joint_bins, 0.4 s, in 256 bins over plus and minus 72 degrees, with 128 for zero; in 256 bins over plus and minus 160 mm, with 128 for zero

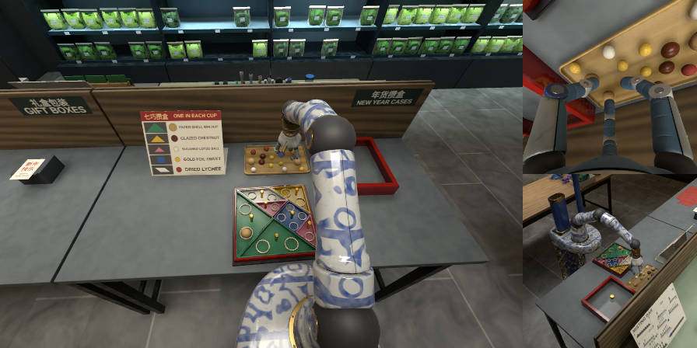R joints 3 52 7 68 -12 49 -24, 699 -6 91, 21 -7 -98, 83 54 14, 37, tips 0 -27 146, 23 13 146, -23 13 147. Torso joints 579. Base. Camera 17 147 750, 65 -3 -76, -5 -100 0

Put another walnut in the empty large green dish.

135 150 136 86 124 141 91 66 128 128 128 128 128 128 128 128 128 128 128 128 128
